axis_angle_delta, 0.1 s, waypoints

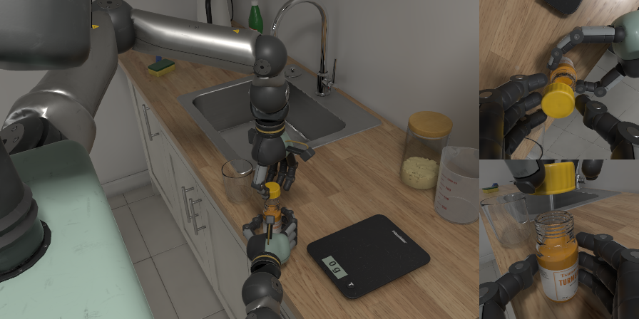R 485 382 49, 55 82 -15, 83 -56 0, 36, tips 0 -28 145, 23 26 147, 0 25 146, -23 25 147. L 493 390 142, 1 1 -100, -90 -45 -1, 35, tips 0 26 145, 23 -21 146, 0 -26 147, -23 -20 147. Camera 123 -301 790, 32 74 -59, 90 -44 -7

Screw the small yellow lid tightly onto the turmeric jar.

right position: 0.0 0.0 0.0; rotation: -0.55 0.12 -0.83 0.5; gripper: 2.1; thumb: 0.0 2.3 -0.8; index: 0.0 -1.2 -0.3; middle: 0.0 -1.2 -0.3; ring: 0.0 -1.2 -0.3
left position: -0.7 -0.1 -1.2; rotation: -0.36 0.31 -0.88 1.0; gripper: 1.8; thumb: 0.0 -0.3 -0.1; index: 0.0 -0.1 0.0; middle: 0.0 0.6 -0.2; ring: 0.0 0.0 0.0
